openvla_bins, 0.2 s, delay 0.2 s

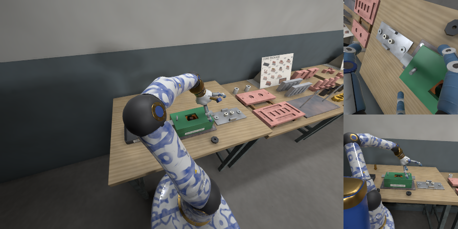R 231 -47 684, 57 42 71, -76 58 27, 142, tips 0 -93 139, 77 45 141, -78 45 141. Base. Head -18 46. Camera 604, 0 -70 -72

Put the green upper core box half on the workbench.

110 141 132 130 134 123 255 128 128 128 128 128 128 128 128 128 128 128 128 128 128
